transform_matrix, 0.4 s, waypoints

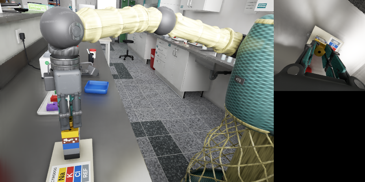R 884 256 136, 0 0 -100, -35 94 0, 30. Camera 775 656 413, -15 -90 -42, -99 12 10
matrix: -0.937 -0.350 0.005 0.884 -0.350 0.937 0.003 0.256 -0.006 0.002 -1.000 0.136; gripper: 0.030

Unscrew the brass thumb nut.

matrix: -0.949 -0.314 0.003 0.885 -0.314 0.949 0.003 0.256 -0.004 0.002 -1.000 0.136; gripper: 0.041
